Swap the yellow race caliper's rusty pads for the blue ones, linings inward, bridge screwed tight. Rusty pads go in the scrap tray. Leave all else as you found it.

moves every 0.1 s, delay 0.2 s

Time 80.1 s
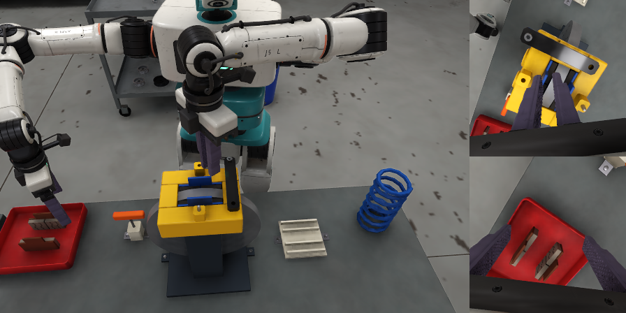C547 R388681378500600499562500421112e359597445 L491626364500600500572500430016e561563391

R547495494501469499500 L513500500500466500500e510493507
R547497494500469499500 L513500500500467500500e510493507
R546499494500470499500 L512499500500469500500e509493507
R543500495500471500500 L508500500500477500500e506495505
R538500496500474500500 L505500499500486500500e504497503
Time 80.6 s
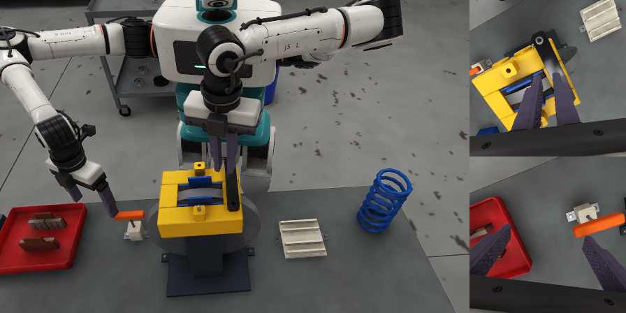C547 R414678375500600500596500471112e367594429 L498626364500600500599500488016e567560395

R528500497500481499500 L503500500500493500500
R517500497500489499500
R508500498
R502500500500499500500
hold
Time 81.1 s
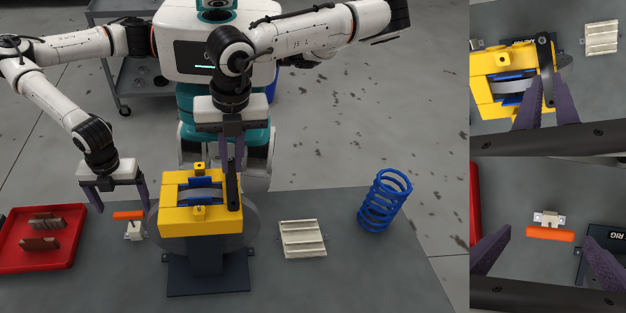C547 R429678373500600500600500507112e374593420 L500626364500600500600500508016e568559396

hold
hold
hold
R500505500500500500496 L500500500500500500528
R500512500 L500501500
R500520499 L500508499
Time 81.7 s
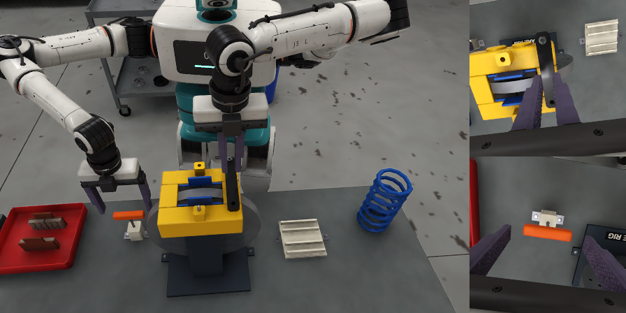C547 R430678373500600500600500507112e374593420 L500625364500600500600500508016e568559396

R500525499e502508496 L500515499
R500523499499501499500e502506497 L500520499
R500517500e501506498 L500522500
R500513500500500500500 L500518500
R500510500 L500513500
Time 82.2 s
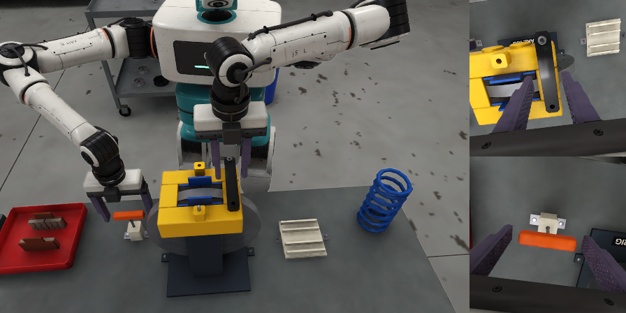C547 R430689373500600500600500507108e375597419 L500633364500600500600500508044e569562394

R500505500 L500507500
hold
hold
R500500500500500500460 L500500500500501500460
R500500500500500500460 L501500500500501500460
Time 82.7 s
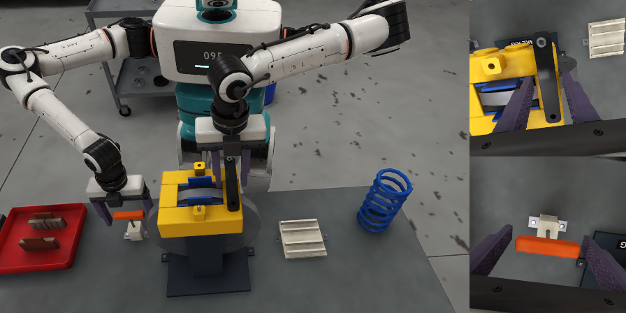C547 R429693373500600500600500507108e375598418 L500637364500600500600500508044e569563393

R500500500500500500460 L500500500500500500460
L500499500
R500500500500500500460
R500500500500500500490 L500500500500500500470
R500500500500500500490
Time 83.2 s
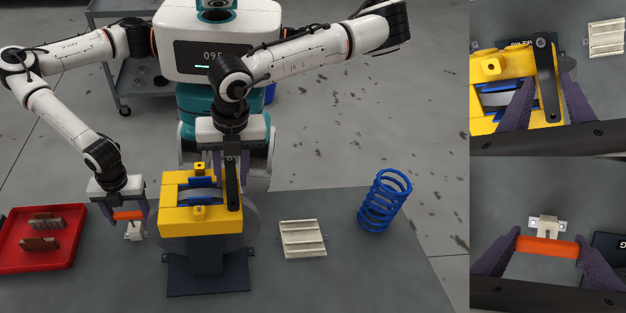C547 R429693373500600500600500507083e375598418 L500637364500600500600500507025e569563393

R500500500500500500490
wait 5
R500493500 L500496500
R500485500 L500490500
R500472500 L500481500
R500461500 L498474499e495490506
R500454500 L486474495e482491503
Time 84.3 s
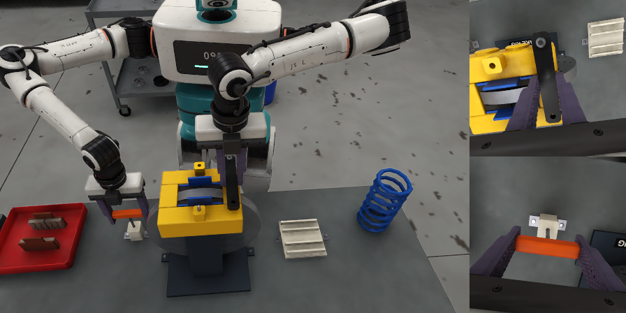C547 R429688373500600500600500507083e374596419 L500634364500600500600500507025e569562394

R500455500 L473478490e469495498
R499466500 L466488487e462500494
R500479500 L466497488e463504494
R500491500 L476503491e475505496
L488505495e488504497
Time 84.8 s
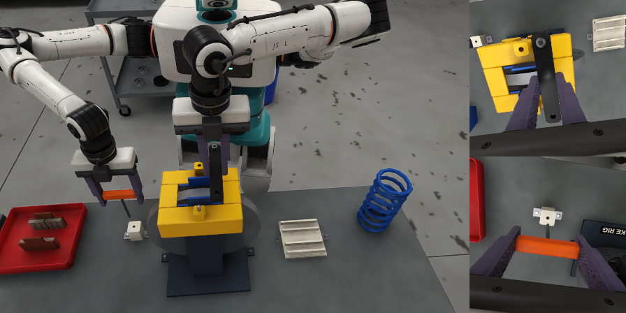C547 R429667373500600500600500507083e374588423 L488624359501600501600499507025e553560393

L496504498e497502498
R501500500 Le500500499
L500500500
hold
hold
